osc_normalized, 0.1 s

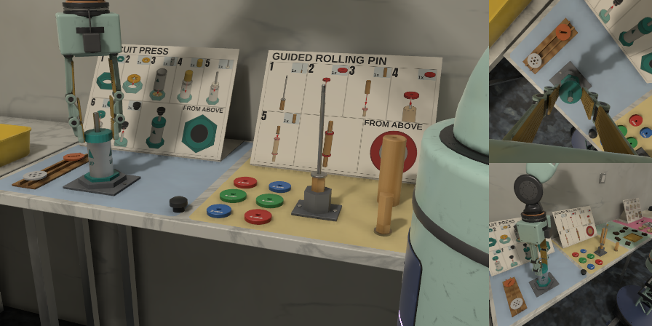R 797 -373 129, 0 0 -100, -76 -65 -1, 59. Base. Camera 157 519 419, 30 -89 -33, -95 -32 0

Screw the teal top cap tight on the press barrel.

[0.000, 0.000, 0.000, 0.002, 0.006, -0.244, 0.44, 0.000, 0.000, 0.000]
